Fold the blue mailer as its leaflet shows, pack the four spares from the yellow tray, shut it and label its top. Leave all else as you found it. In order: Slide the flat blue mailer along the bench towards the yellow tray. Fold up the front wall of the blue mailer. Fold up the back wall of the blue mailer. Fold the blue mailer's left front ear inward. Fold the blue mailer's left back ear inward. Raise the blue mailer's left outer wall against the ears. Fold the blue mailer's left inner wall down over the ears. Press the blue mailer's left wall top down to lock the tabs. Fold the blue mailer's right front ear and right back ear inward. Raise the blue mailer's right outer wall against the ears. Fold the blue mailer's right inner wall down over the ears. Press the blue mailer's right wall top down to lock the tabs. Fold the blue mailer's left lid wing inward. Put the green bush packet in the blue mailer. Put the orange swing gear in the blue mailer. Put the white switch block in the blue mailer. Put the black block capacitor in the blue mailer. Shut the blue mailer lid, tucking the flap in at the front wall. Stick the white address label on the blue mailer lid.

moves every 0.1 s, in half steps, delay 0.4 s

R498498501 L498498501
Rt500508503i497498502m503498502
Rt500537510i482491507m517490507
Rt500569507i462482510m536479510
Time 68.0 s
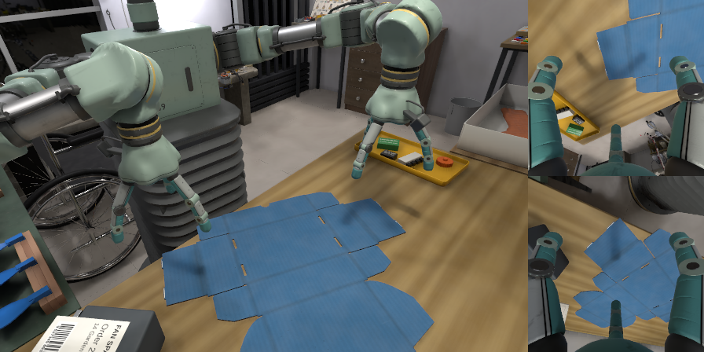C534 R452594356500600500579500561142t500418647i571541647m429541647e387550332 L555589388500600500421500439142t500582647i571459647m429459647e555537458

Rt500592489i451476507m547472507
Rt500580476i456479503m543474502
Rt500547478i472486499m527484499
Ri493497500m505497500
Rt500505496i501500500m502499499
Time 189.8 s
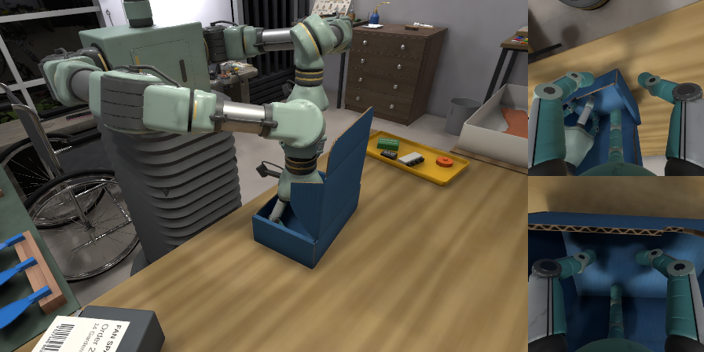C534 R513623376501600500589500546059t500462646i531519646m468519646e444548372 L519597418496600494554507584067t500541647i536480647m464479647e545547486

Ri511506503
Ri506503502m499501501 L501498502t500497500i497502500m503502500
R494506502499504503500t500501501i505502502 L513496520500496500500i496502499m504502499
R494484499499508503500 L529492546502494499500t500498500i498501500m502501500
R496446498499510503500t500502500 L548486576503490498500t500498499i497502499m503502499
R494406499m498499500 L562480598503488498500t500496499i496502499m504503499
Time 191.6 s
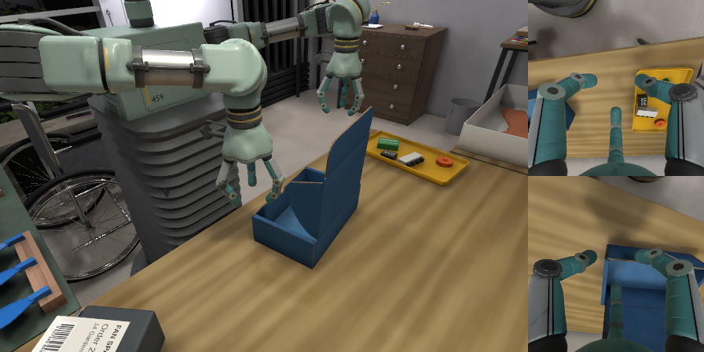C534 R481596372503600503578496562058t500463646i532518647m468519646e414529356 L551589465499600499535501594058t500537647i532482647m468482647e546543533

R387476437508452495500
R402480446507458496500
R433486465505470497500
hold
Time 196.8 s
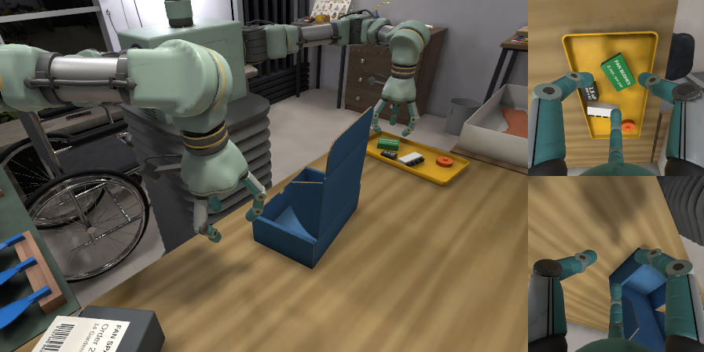C534 R480590348505599513541486590058t500463646i532518647m468519646e406528343 L588608463500600500537500593067t500541647i536479647m464479647e573552532

L494578499
L497572499
L498548501
L498524501
hold
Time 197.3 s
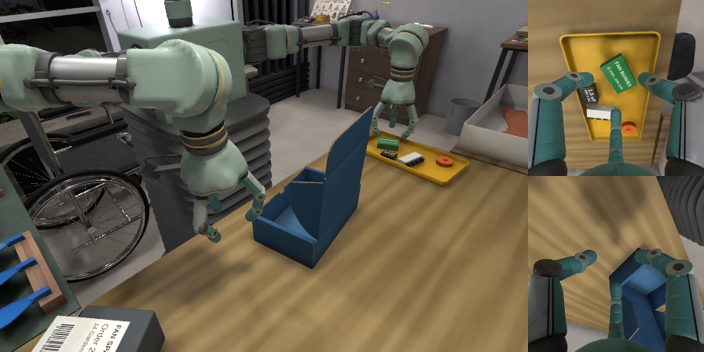C534 R480590348505599513541486590058t500463646i532518647m468519646e406528343 L588614463500600500537500593067t500541647i536479647m464479647e573555532

hold
hold
Lt500496500i497502500m504502500
Lt500495500i496503500
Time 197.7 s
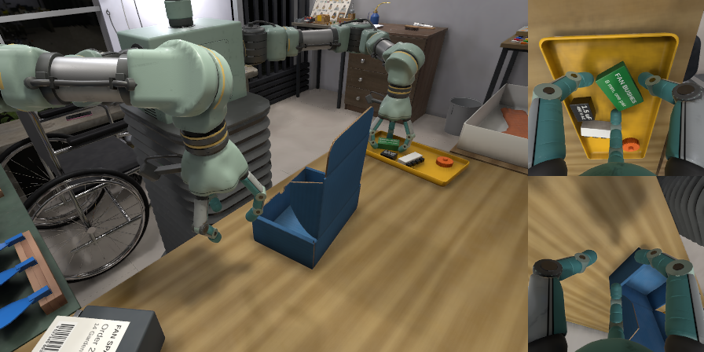C534 R480590348505599513541486590058t500463646i532518647m468519646e406528343 L588622463500600500537500593067t500541647i536479647m464479647e573558532

Lt500495500i496503500m504503500
Lt500495500i496503500m504503500
Lt500495500i496503500m505503500
Lt500499500i499501500m501501500
Lt500496498i495503498m505503498
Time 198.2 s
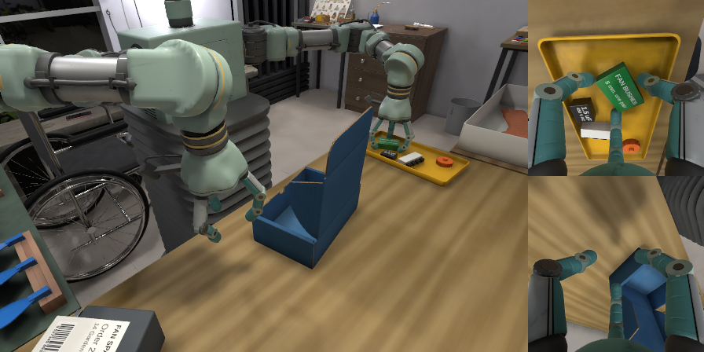C534 R480590348505599513541486590058t500463646i532518647m468519646e406528343 L588622463500600500537500593061t500538647i533481647m467481647e573558532

Lt500491497i489506496m510506496
Lt500487496i485508495m514509495
Li487508496
Lt500488497i490508497
hold
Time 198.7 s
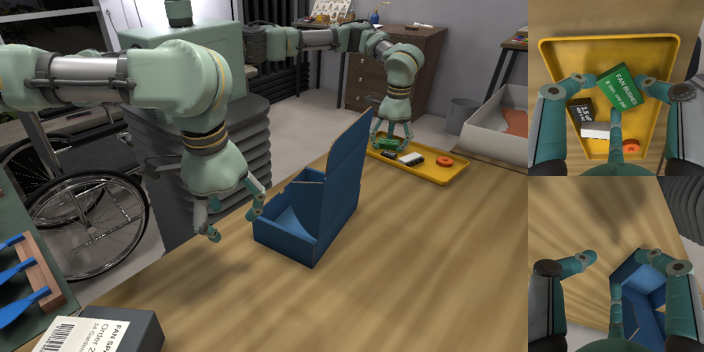C534 R480590348505599513541486590058t500463646i532518647m468519646e406528343 L588622463500600500537500593053t500535646i529483646m471482646e573558532

hold
L494466499
L484438494500504500500i491509497m510509497
L447426472500516500500
L404434449500528500500
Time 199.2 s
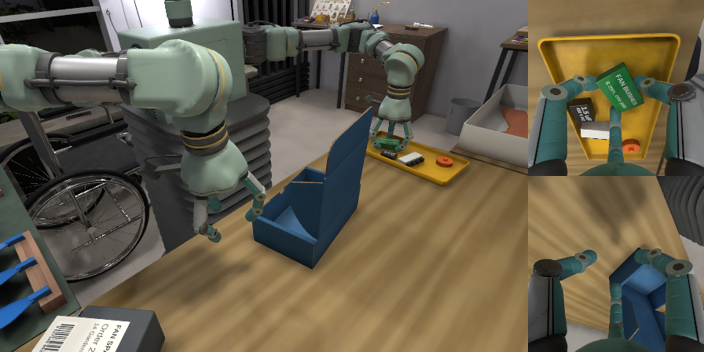C534 R480590348505599513541486590058t500463646i532518647m468519646e406528343 L588622463500600500537500593050t500534646i527483646m472483646e573558532

L367448428500538500500e516474428
L350456420500544500500m509510496
L343460417501544502500
L342462418501546502500
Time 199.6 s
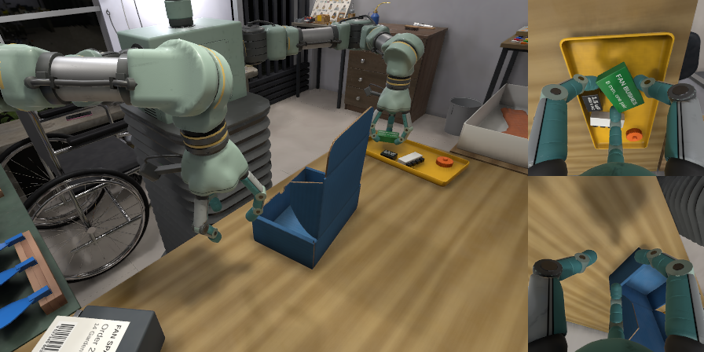C534 R480590348505599513541486590058t500463646i532518647m468519646e406528343 L582613460500600500543500590050t500535646i528484646m472483646e574554530

L342462418501546502500
L343464417500546500500
L346466410498546501500i492509496m509510496
L353468402498546501500
